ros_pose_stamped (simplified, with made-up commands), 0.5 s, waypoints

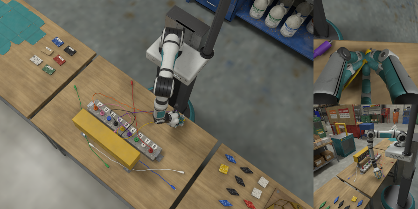R 223 263 27, -59 38 -71, 70 68 -22, 12, tips 0 -15 145, 12 -4 144, 8 10 144, -7 12 145, -13 -6 145. Base. Camera 1022 525 1965, -37 -22 -90, -61 79 6
pose: {position: {x: 0.2226, y: 0.2625, z: 0.0275}, orientation: {x: -0.400, y: -0.835, z: -0.049, w: 0.375}}
gripper: {position: 0.0124}
thumb: {thumb_x: 0.0000, thumb_y: -0.0155, thumb_z: 0.1449}
index: {index_x: 0.0119, index_y: -0.0044, index_z: 0.1442}
middle: {middle_x: 0.0076, middle_y: 0.0101, middle_z: 0.1443}
ring: {ring_x: -0.0073, ring_y: 0.0125, ring_z: 0.1448}
little: {little_x: -0.0132, little_y: -0.0063, little_z: 0.1447}
base: {forward: 0.0000, left: 0.0000, turn_left: 0.000}

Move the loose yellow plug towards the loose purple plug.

pose: {position: {x: 0.2212, y: 0.2633, z: 0.0297}, orientation: {x: -0.400, y: -0.835, z: -0.049, w: 0.374}}
gripper: {position: 0.0493}
thumb: {thumb_x: 0.0000, thumb_y: -0.0325, thumb_z: 0.1469}
index: {index_x: 0.0304, index_y: -0.0096, index_z: 0.1472}
middle: {middle_x: 0.0194, middle_y: 0.0266, middle_z: 0.1462}
ring: {ring_x: -0.0191, ring_y: 0.0269, ring_z: 0.1465}
little: {little_x: -0.0316, little_y: -0.0107, little_z: 0.1471}
base: {forward: 0.0001, left: -0.0001, turn_left: 0.000}
